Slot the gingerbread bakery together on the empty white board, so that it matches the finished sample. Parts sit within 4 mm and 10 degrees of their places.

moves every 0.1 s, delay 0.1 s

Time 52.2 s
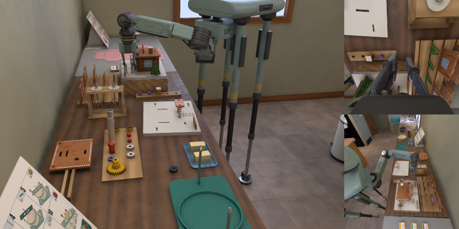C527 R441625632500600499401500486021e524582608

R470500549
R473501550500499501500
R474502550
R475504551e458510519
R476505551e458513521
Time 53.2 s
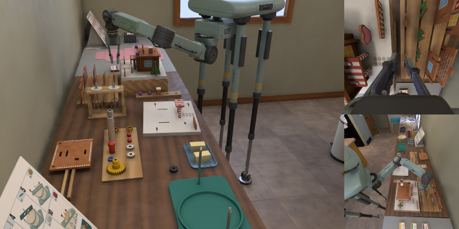C527 R415630685500600499402500483021e483584633

R484522550500499501500
R487527545
R490533537
R493536525
R496532512
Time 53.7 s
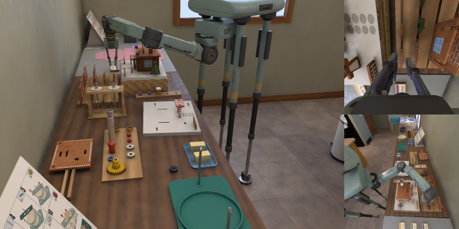C527 R408644708500600499402500482021e471591646

R499522504
R500510500
R501502500501500500500
hold
R500500500
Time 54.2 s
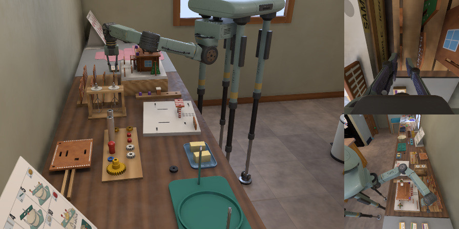C527 R407652710500600499402500482021e471594646

R500506500
R500515501
R501521501
R500520501
R500514500
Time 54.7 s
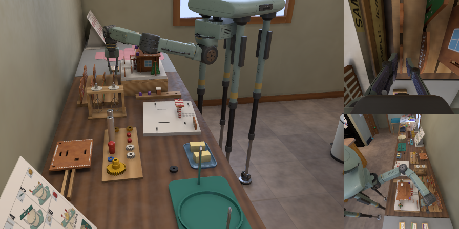C527 R407658710500600499402500482021e470597645

hold
hold
R500499500501500500479
R500500500
R500500500500500500500
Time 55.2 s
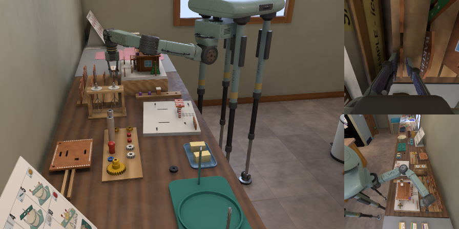C527 R407660710500600500402500482016e470598645

hold
hold
hold
hold
hold
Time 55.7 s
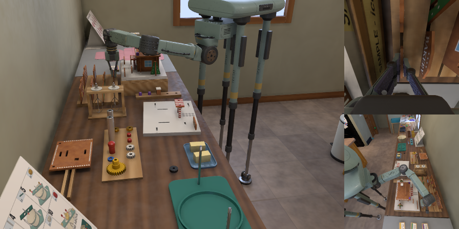C527 R407660710500600500402500482005e470598645

hold
hold
R500485500
R500469499
R500454495
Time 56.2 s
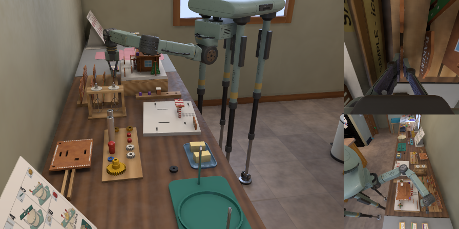C527 R407657710500600500402500482005e470595645

R499449488
R498450478
R498455469500501500500
R499461460
R502467453
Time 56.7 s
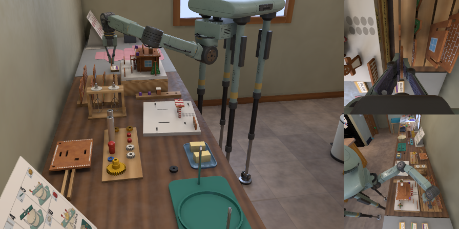C527 R407632700499600500402499483005e477585642

R506476450
R511481448499501499500
R517486447499502499500
R521489448
R526493450500501500500
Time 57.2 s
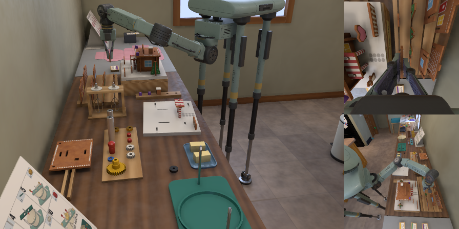C527 R412621674500600500401500484005e490582628

R530496452500501500500
R535499455
R538501457500501499500
R541504460
R543505463500501499500
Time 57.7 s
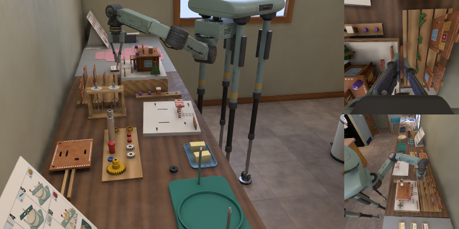C527 R430620650499600500401499486005e511583612

R546507465500501499500
R547507468500501499500
R548509470
R549509472500501499500
R549511474
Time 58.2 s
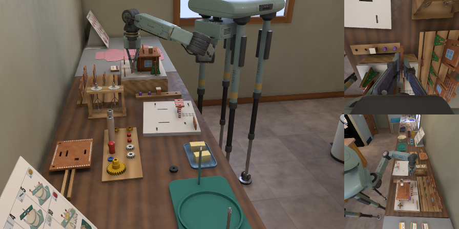C527 R454624634499600500401499488005e538589602

R550511476500501499500e558505497
R552513477e562498504
R552513479500501499500e559504506
R552514480e559506510
R551515481e559504515
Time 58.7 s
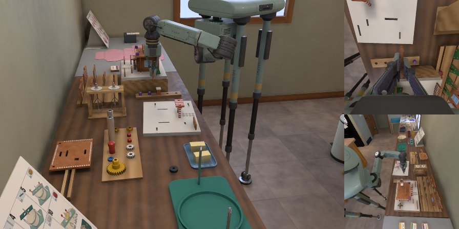C527 R480630622499600499401499489005e569592604

R552517483e558509518
R551518484501501499500e555509522
R551522484e554508527
R548523486e549514526
R544527488e543522524
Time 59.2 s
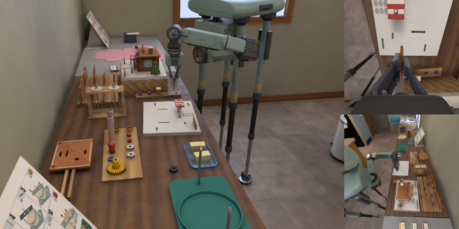C527 R507640613499600500400500490005e598597616

R537530490
R525531494499501499500
R512527497
R504517499
R500507500500500500500
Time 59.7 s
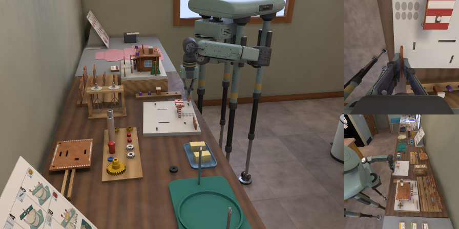C527 R520654610500600500400500491005e609607622

hold
hold
R500500500
R500502500
R501504500
R501506500
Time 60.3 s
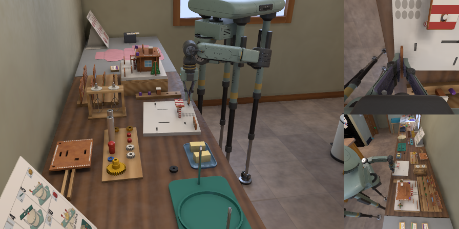C527 R520655610500600500400500491005e609608622

R500506501
R500506501
R500506500
R500506500
R500506500
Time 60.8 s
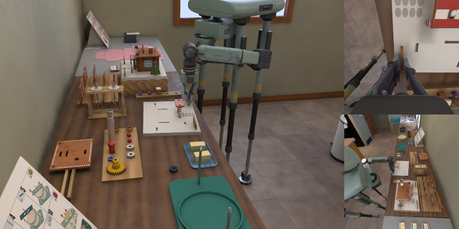C527 R521659610500600500400500491005e609609622

R500505500
R500503500
hold
R500501500
hold
R500501500500500500515
hold
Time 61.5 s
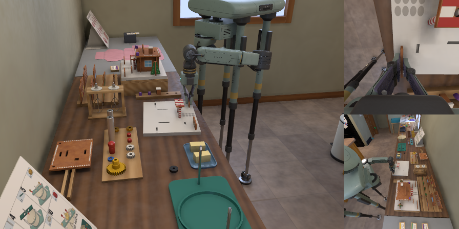C527 R521660610500600500400500491005e610610622

hold
hold
hold
hold
R500498500
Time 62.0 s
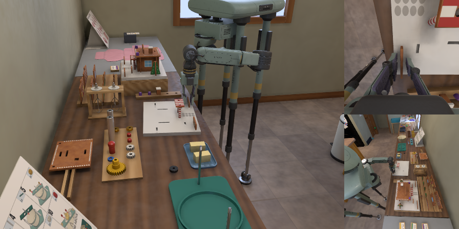C527 R521660610500600500400500491021e610610622

R500486500
R498472500
R486463505
R472462512500499500500
R460465517
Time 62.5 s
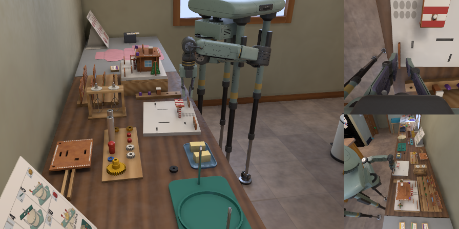C527 R515647612500600500400500491021e604602619

R455469519501499500500
R453473520501499500500
R451475521500498501500
R451478521e450471488
R450479521500499501500e448471492
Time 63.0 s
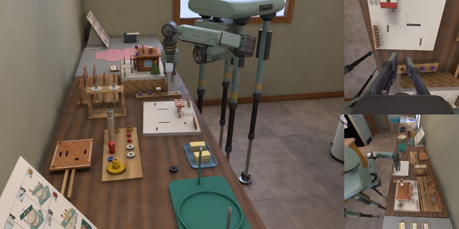C527 R491633622500600500401500488021e579586609

R450482521e445483490
R449483521500499501500e441495488
R449486521500498501500e441496492
R448487522e438502494
R448490522500499501500e439502499
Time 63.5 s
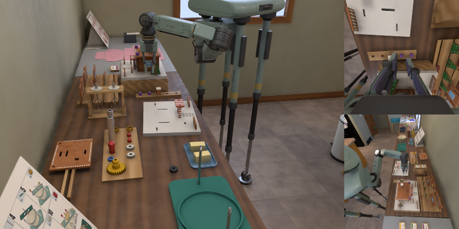C527 R464624633500600500401500486021e548581605

R448493521500499501500
R448497522500498501500
R448501523
R447507522500499501500
R449514521500499501500
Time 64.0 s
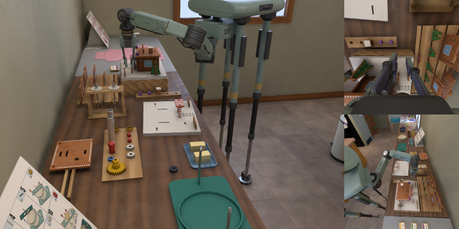C527 R437623645500600501401500484021e519580611

R455524518
R460534516499499501500
R470542512
R480546508500499501500
R490542503
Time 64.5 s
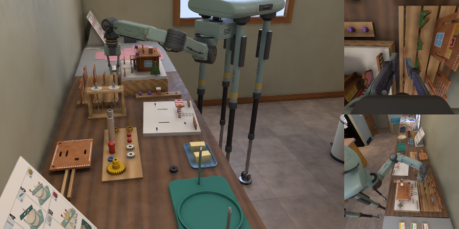C527 R419640653500600500402500482021e501587616

R496534500
R499520499
hold
R501501500
hold
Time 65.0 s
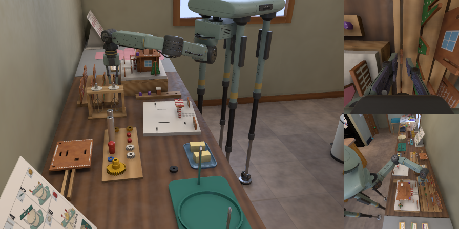C527 R418650653499600500402499482021e500592614

R500501500
R500511499
R500522499
R501526499
R500521500
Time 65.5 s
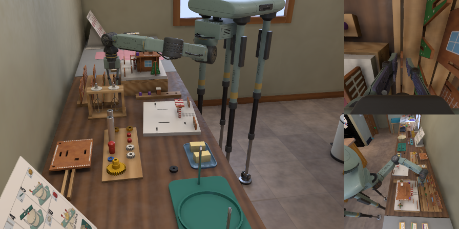C527 R418657653499600500402499482021e500595613

R500513500
hold
hold
R500499500500500500479
hold
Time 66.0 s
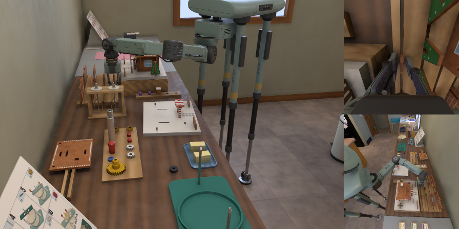C527 R418660653499600500402499482019e500597613

R500500500
hold
hold
hold
hold
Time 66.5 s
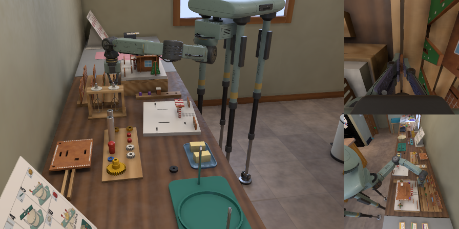C527 R418660653499600500402499482005e500597613

hold
hold
hold
R500485500
R500470500
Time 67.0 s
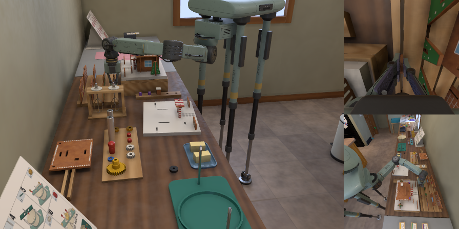C527 R418659653499600500402499482005e500596613

R502455499
R505450497
R509447495
R514448492
R522453488
